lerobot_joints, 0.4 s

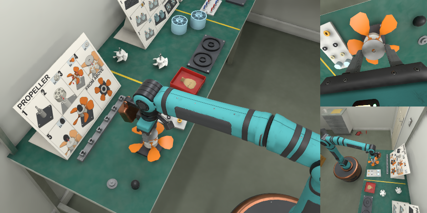R joints 0 5 98 0 77 -4, 701 1 923, 0 0 -100, -6 100 0, 57. Camera 395 512 1920, 27 -52 -81, -87 -49 2
{"j1.pos": -0.1, "j2.pos": 4.6, "j3.pos": 98.4, "j4.pos": 0.0, "j5.pos": 76.7, "j6.pos": -3.6, "grip.pos": 52}

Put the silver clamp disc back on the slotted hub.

{"j1.pos": 0.0, "j2.pos": 4.6, "j3.pos": 99.7, "j4.pos": -0.1, "j5.pos": 75.3, "j6.pos": -3.9, "grip.pos": 46}
